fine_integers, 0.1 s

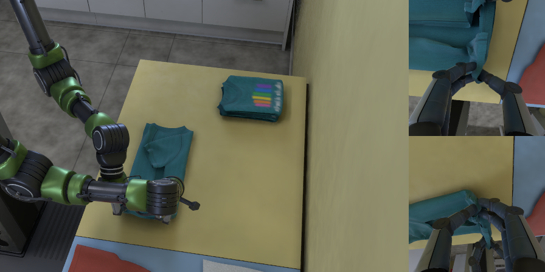R 564 -157 823, -15 7 -99, -18 -98 -4, 0, tips 0 -7 143, 12 11 145, -12 8 145. L 441 -155 824, 11 4 -99, 0 -100 -4, 0, tips 0 6 142, 12 -7 145, -12 -8 144. Base. Camera 777 -811 1994, -10 63 -77, 99 16 0
56412,-15677,82311,-30672,2669,2335,0,0,-670,14308,1152,1062,14494,-1152,815,14536,44112,-15509,82403,-30954,45,-1736,0,0,626,14192,1151,-749,14458,-1152,-754,14351,0,0,0

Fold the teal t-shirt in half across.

56347,-13942,84226,-30749,2684,2319,0,0,18,14008,1152,642,14291,-1152,116,14237,44063,-13874,84232,-31032,39,-1751,0,0,-1115,13152,1151,758,13694,-1152,513,13756,2,-8,3
